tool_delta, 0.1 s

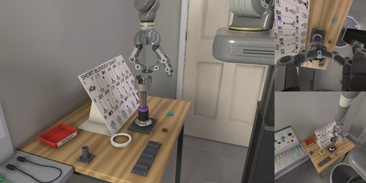R 43 277 933, 2 100 0, 98 -2 -21, 10, tips 0 -20 158, 30 98 175, 0 14 160, -30 95 176. Base. Camera 1326, -1 38 93, 100 1 0

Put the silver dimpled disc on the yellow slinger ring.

R476487507500500499490t500504498i500500500m500494497r500500500 B500500500
